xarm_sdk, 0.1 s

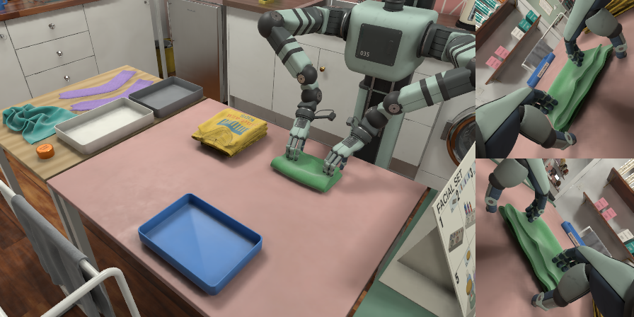R 522 -54 821, 21 4 -98, 95 22 22, 64, tips 13 1 104, 18 77 105, 3 78 105, -11 78 102. L 527 81 826, 20 -7 -98, -93 32 -21, 57, tips 12 -5 104, 18 -74 105, 3 -75 105, -11 -75 102. Base. Camera 1429 415 1534, -63 -51 -59, -63 78 0
right.set_servo_cartesian([522.2, -54.2, 821.0, 167.4, 0.4, 103.0])
right.set_gripper_position(679)
right.move_thumb(12.5, 0.8, 104.4)
right.move_index(17.8, 77.4, 105.4)
right.move_middle(2.9, 78.1, 104.9)
right.move_ring(-10.9, 77.7, 101.9)
left.set_servo_cartesian([527.2, 81.1, 825.6, -167.9, -0.2, -108.9])
left.set_gripper_position(603)
left.move_thumb(12.4, -4.7, 104.5)
left.move_index(17.9, -74.4, 105.3)
left.move_middle(3.0, -74.6, 105.1)
left.move_ring(-10.7, -74.7, 101.8)
base.move(0.0, 0.0, 0.0)

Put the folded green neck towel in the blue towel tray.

right.set_servo_cartesian([523.2, -54.1, 819.2, 167.5, 0.4, 103.0])
right.set_gripper_position(659)
right.move_thumb(12.5, 2.8, 104.4)
right.move_index(17.8, 76.4, 105.4)
right.move_middle(2.9, 76.1, 104.9)
right.move_ring(-10.9, 75.7, 101.9)
left.set_servo_cartesian([528.2, 81.2, 824.8, -167.9, -0.3, -108.9])
left.set_gripper_position(582)
left.move_thumb(12.5, -6.7, 104.5)
left.move_index(17.9, -72.4, 105.3)
left.move_middle(3.0, -72.6, 105.1)
left.move_ring(-10.7, -72.7, 101.8)
